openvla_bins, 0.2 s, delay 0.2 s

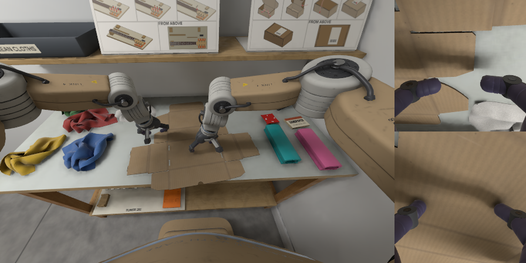R 22 64 594, -13 48 87, -86 37 -34, 79, tips 0 -48 146, 0 48 147. L -197 4 632, -1 32 95, -99 15 -7, 40, tips 0 29 130, 0 -28 130. Base. Head -3 49. Camera 1309, 0 -66 -75

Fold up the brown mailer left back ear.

128 128 129 128 128 128 187 128 128 128 128 128 128 128 130 131 128 128 128 82 128 128 128 128 128 128 128 128 128 128 128
